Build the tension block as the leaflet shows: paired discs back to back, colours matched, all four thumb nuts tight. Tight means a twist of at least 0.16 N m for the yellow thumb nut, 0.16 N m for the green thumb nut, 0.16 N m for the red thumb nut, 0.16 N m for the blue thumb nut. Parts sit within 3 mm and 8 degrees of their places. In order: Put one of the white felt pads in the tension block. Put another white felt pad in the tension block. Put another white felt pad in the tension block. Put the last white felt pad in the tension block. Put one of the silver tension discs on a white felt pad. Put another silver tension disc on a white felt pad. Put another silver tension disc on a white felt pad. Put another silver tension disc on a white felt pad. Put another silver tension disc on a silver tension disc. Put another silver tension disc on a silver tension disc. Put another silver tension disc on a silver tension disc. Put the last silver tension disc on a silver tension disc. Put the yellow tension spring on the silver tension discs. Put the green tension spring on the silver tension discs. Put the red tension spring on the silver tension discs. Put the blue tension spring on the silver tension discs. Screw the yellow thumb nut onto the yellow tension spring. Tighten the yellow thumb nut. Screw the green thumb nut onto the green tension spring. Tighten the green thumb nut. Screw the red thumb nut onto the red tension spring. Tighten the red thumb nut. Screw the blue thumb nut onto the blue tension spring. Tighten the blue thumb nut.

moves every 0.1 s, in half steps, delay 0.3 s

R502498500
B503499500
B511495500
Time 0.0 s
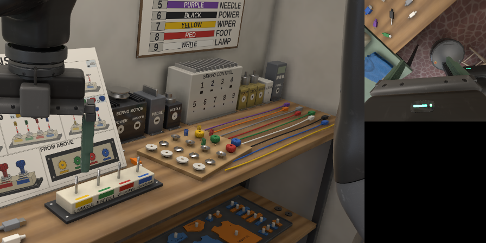C520 R462572382500600500597500525110e529463343

B522490500
B533486500
B542482501
B549479501
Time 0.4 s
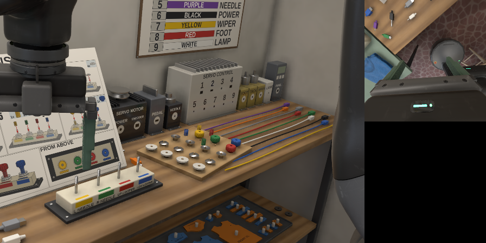C520 R463572387500600501597500525110e530463348

B554476501
B557475501
R502500500 B559474501
B558475500
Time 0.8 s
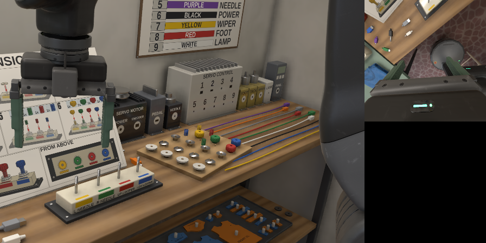C520 R466572410500600500597500525110e533463370

B555476500
B549478501
B542481501
B534486500
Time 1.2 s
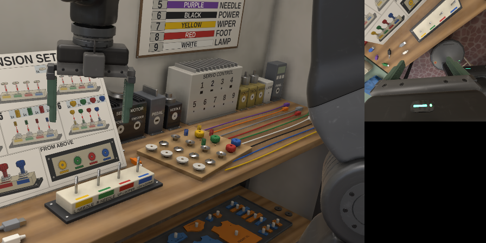C520 R470572437500600500597500525110e537463398

B524490500
B513494500
hold
hold
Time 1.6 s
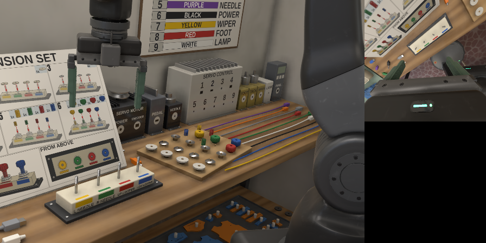C520 R473572454500600500597500526110e540463414

hold
hold
hold
hold
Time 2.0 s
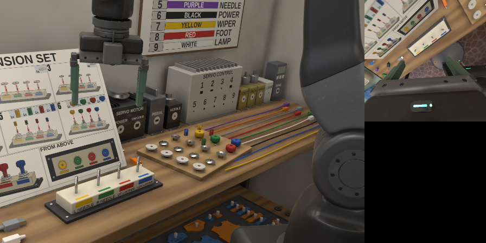C520 R473572454500600500597500526110e540463415

hold
R511500508500496500460
R523502518500492500460
R541504535500486500460
R555504547500482500460
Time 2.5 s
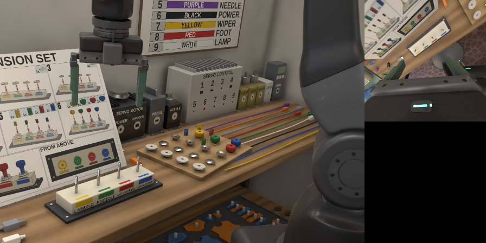C520 R473572455500600500597500526110e540463415

R567506559500482500460
R575508565500482500471
R576510567500482500500
R578508567502482500500
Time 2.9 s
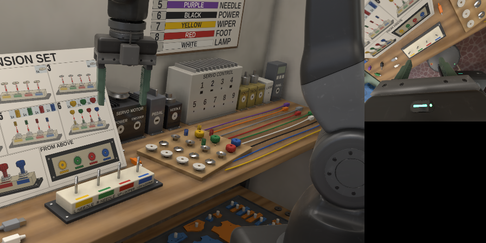C520 R485574465500600500592500538070e545462418

R578508569502482500500
R578508569500482500500
R578510569500482498500
R576512567502482498500
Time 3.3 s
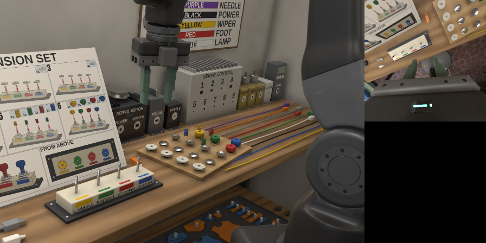C520 R500576478500600500587500549041e550462423

R573522564502480500500
R564534557502480500500
R546546540500482498500
R527552523500482498500
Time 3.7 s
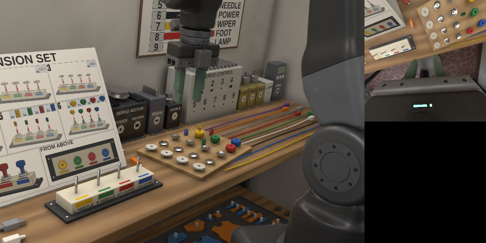C520 R517578493499600500579501561041e552463430

R512542512502486498500
R506528503502490500500
R502514498
hold
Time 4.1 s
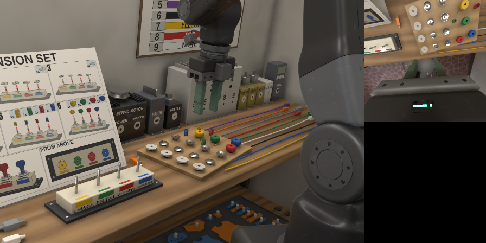C520 R525590501500600500569500572041e549466439

R500498498
hold
hold
hold
hold
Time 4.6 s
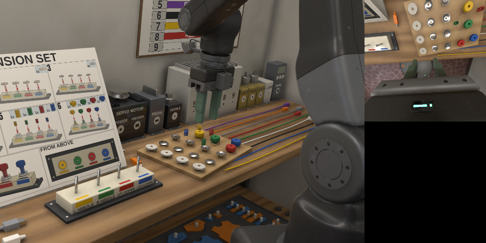C520 R526591501500600500568500574041e548467440

hold
R502498498
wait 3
R501508496
R501518494
R500536490
R500552488
R500564488
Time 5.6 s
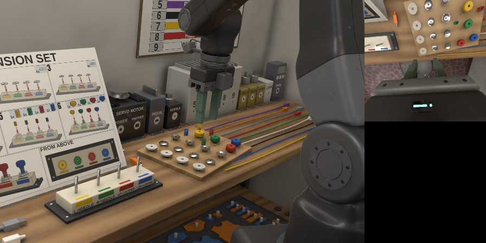C520 R526593500500600500568500574041e548467441

R500570490
R501564492
R501550494
R501534496
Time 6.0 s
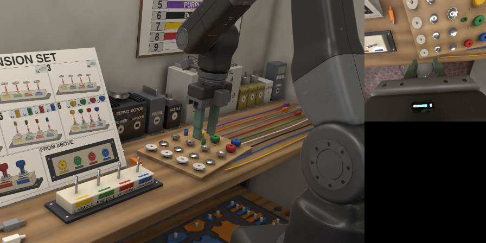C520 R525607498500600500568500574041e542472448

R500520498
R502508498
hold
hold
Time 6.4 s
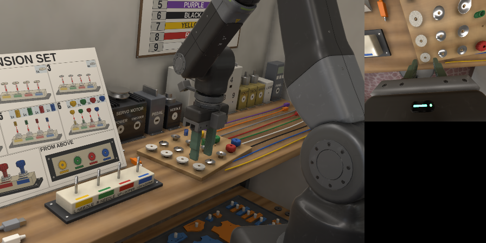C520 R525616498500600500568500574041e537476454

hold
hold
R500502498
R500506498
R500508500
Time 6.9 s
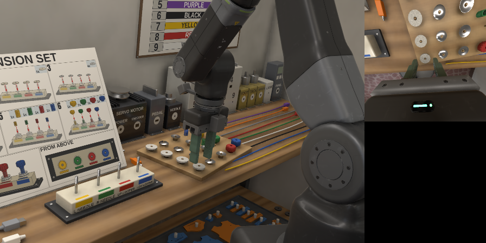C520 R525616498500600500568500574041e537476454

R500508500
R502510498
R502512498
R502510498500500498500
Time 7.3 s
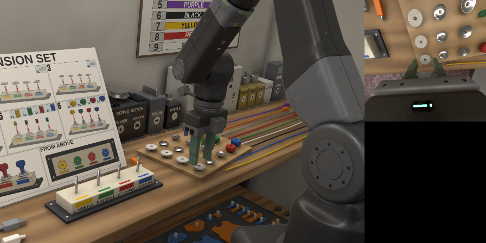C520 R525618498500600500568500574041e536477455

R500508498
R500508498
hold
hold
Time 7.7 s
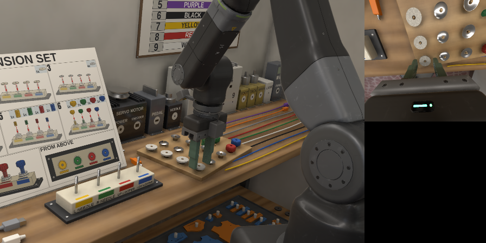C520 R525620498501600500568500574041e535479457

R502500498500500502475
hold
hold
hold
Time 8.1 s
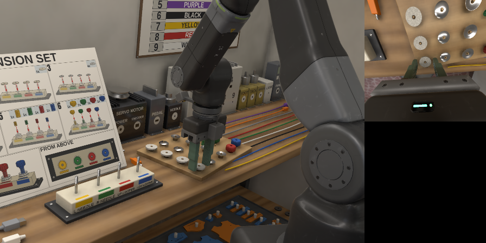C520 R525621498500600500568500574041e535480457

hold
hold
hold
hold
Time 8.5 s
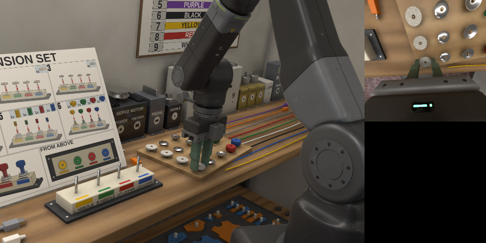C520 R525621498500600500568500574029e535480457

R500486498
R500472498
R497452495
R491438491
R477438478
R461446463
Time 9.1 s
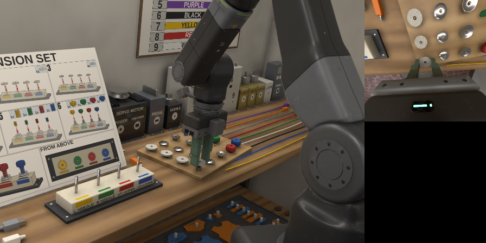C520 R525615497500600500568500574029e537476453

R443464450
R433482441500500500500
R427494438
R425496435
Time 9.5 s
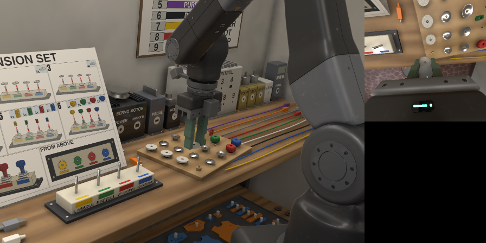C520 R516604490500600500568500574029e539470441

R423498435
R425498437
R425500437
R425500435
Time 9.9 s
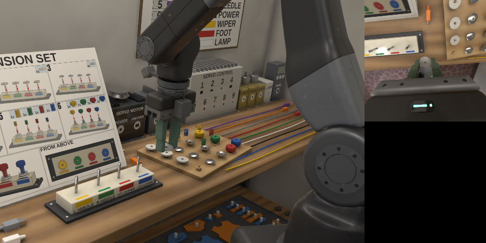C520 R499603476501600500568499574029e533470433

R425500435
R427500436
R427498438
R431500440
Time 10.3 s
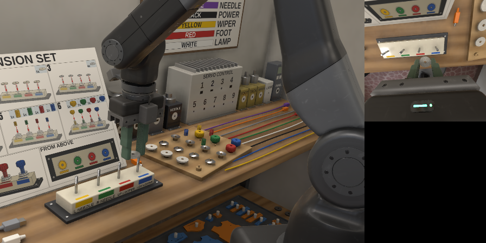C520 R480603461500600500568499574029e525471425

R441504450
R454506460
R472508475
R486510486500498500500
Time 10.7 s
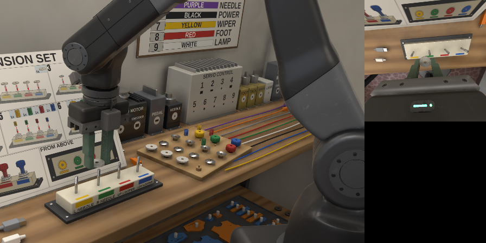C520 R467604450500600500568499574029e518474419

R495506495
hold
hold
hold
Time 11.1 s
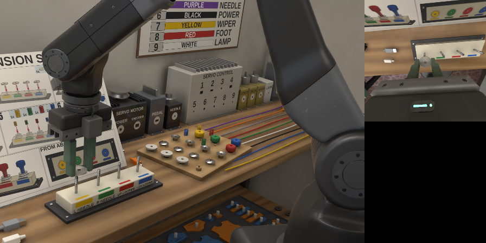C520 R462606446500600500567499574029e515476417

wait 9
R502502502
R499506504
R497508504
R497508504
hold
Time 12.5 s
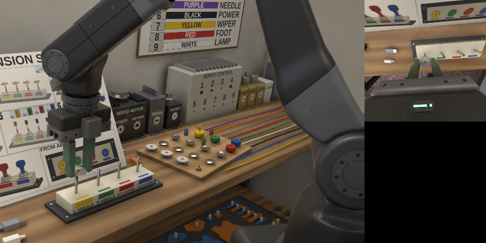C520 R462606446500600500567500574029e514476418

hold
R502502500
R502508500
R502510500
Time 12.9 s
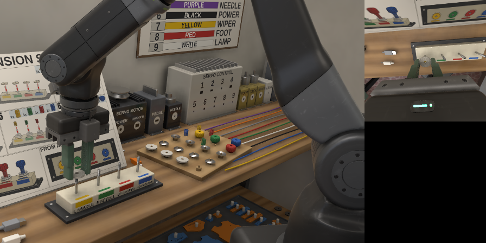C520 R462608447500600500567500574029e513477418

R502510500
R502510500
R502510500
R502510500
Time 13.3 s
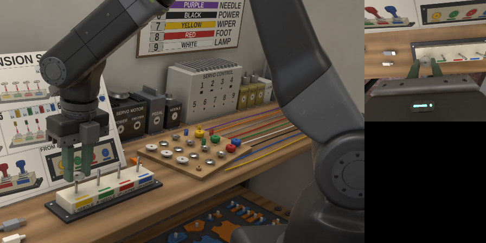C520 R462609447500600500567500574029e511478419

R502510500
R502510500
R502510500
R502510500
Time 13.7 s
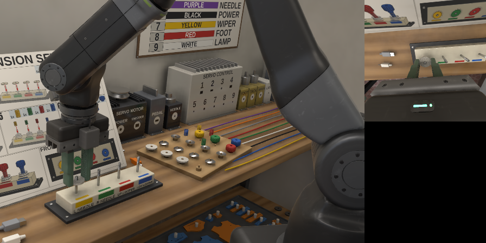C520 R462612447500600500567500574029e510479419

R502510500
R502510500
R500510500
R500510500
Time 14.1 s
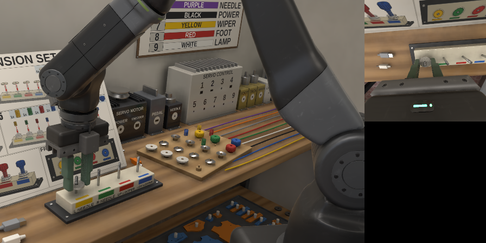C520 R462615447500600500567500574029e508481419

R502510500500500500512
R502506500
hold
hold
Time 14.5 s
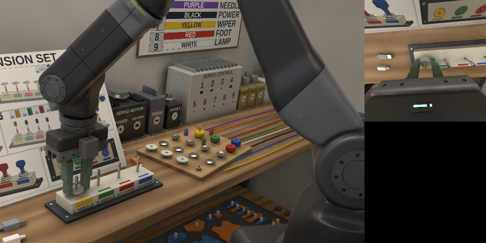C520 R461617447501600500567500574029e506482420

hold
hold
hold
hold
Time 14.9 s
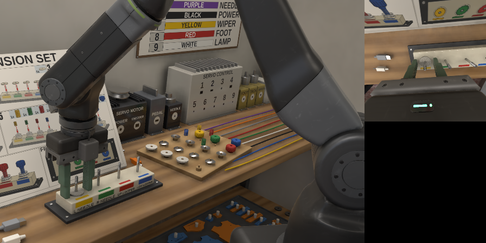C520 R461618447501600500567499574041e506482420

R502486498
R502470500
R504452501
R507442505
R523448522
R540462541
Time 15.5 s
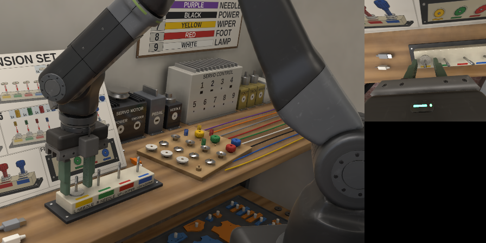C520 R462612447501600500567500574041e510479419

R555478559500502500500
R565490573
R573496578
R573498578
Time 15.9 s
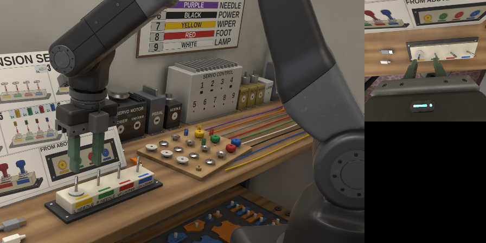C520 R468603453500600500567500574041e519474422

R573498576
R573500576
R573500576
R573500576
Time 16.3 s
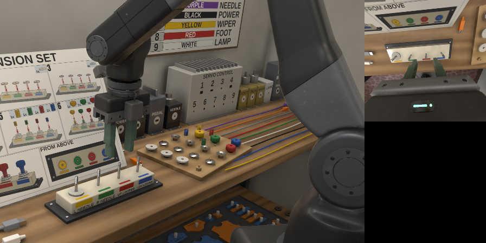C520 R485602473500600500568500574041e526472431

R573500578
R573502576
R568514572
R559528562
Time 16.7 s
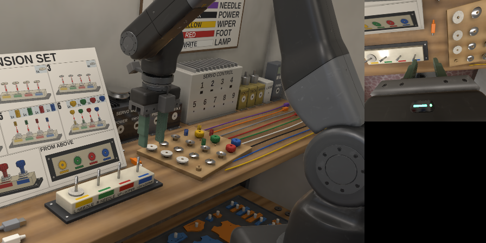C520 R501603490500600500568500574041e533472440

R541544545
R526552526502502500500
R513544510
R504528501
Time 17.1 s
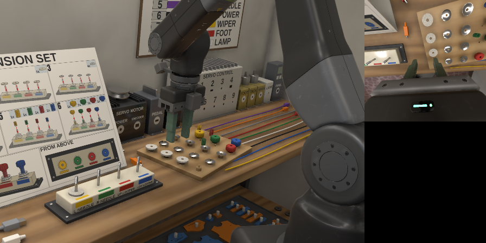C520 R514609503500600500568500574041e535476452

R500514498
R502504498500500500500
hold
hold
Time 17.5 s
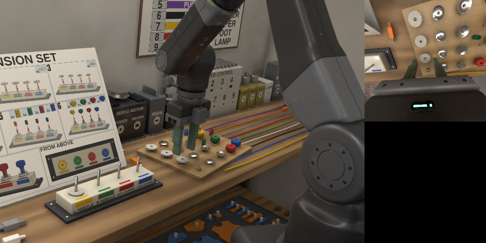C520 R515616505500600500568500573041e532480456

hold
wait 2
R500502498
R500506500
R500510500
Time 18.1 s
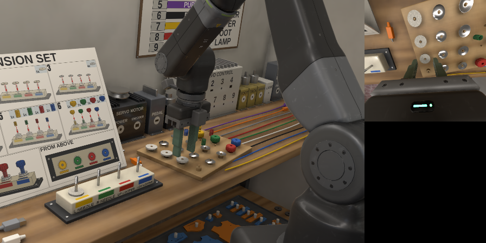C520 R515616505500600500568500573041e532480457

R500510498
R503510496
R502510498
R502510500
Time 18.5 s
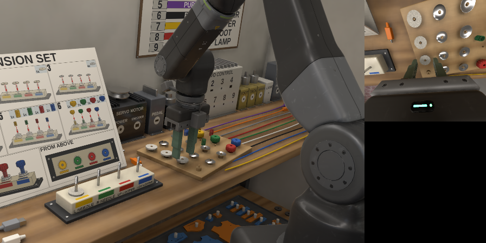C520 R515619505500600500568500573041e531481458

R500510498
hold
R502500498
R502498498500500500475
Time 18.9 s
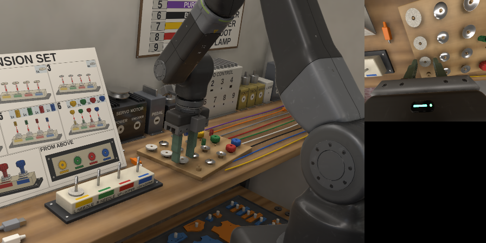C520 R515621505500600500568500573041e530483459

hold
hold
hold
hold
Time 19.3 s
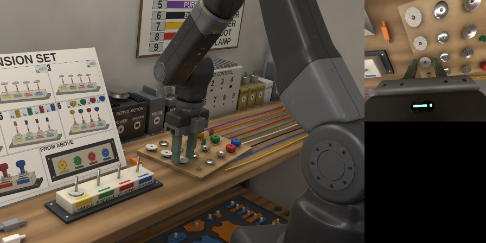C520 R515621505500600500568500573031e530483459

hold
R502486500
R500470498
R497448493
R490434484
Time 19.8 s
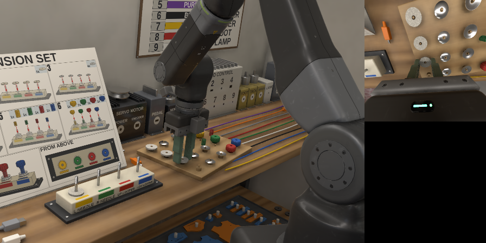C520 R515620505500600500568500573029e531482459

R474436470
R457450451
R444470434
R435486425
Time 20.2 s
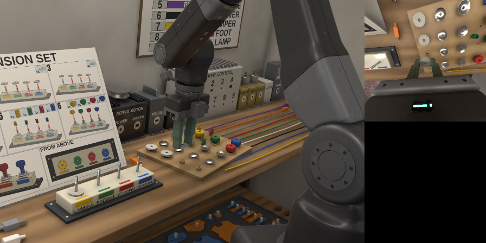C520 R512608501500600500568500573029e535475450

R431496422
R429498422
R429500422
R431500422
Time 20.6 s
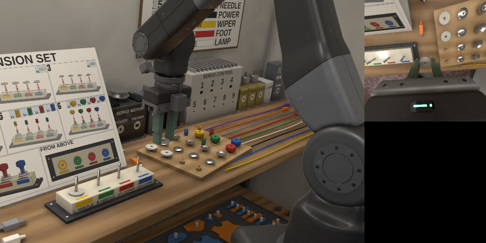C520 R498604486501600501568499573029e531472439

R433500423
R435500425
R444506434
R454510448
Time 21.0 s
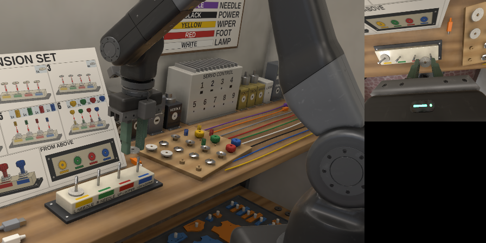C520 R482604469501600501568499573029e524473429

R471514467
R486516484
R497510493
hold
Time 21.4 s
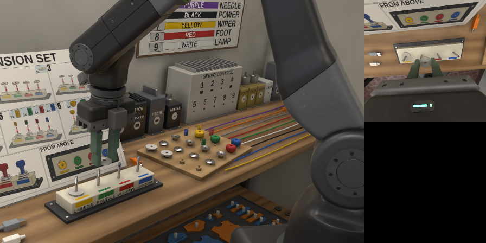C520 R471606457501600500568499573029e518475424

hold
hold
hold
hold
R500500500
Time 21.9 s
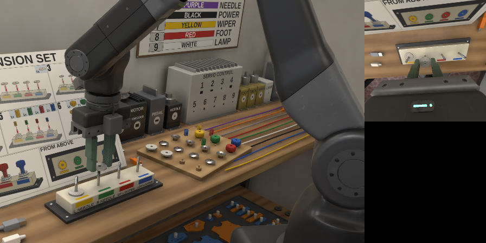C520 R471607457500600500568500573029e517475424

R500502502
R502506500
R502510500
R502510500
R502510500
R502510500
